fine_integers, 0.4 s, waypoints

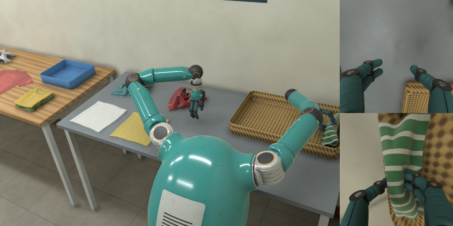R 664 -382 71, 0 -84 -54, 0 54 -84, 28, tips 0 -23 145, 12 22 146, -12 23 146. L 434 230 139, 0 -1 -100, 100 1 0, 59, tips 0 39 146, 12 -38 147, -12 -37 147. Base. Camera -869 -465 1153, 69 46 -56, 50 -86 -10
66395,-38215,7055,6,27543,-15091,2751,0,-2252,14529,1151,2166,14595,-1152,2253,14637,43393,22960,13884,22025,22285,-76,5932,0,3875,14566,1151,-3795,14669,-1152,-3739,14675,0,0,0

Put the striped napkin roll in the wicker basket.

66368,-37434,6245,119,27649,-14993,1253,0,-1768,14391,1152,1905,14528,-1152,1827,14525,43360,22958,13898,22025,22284,-76,5953,0,3903,14568,1151,-3832,14673,-1151,-3692,14679,-11,-5,0
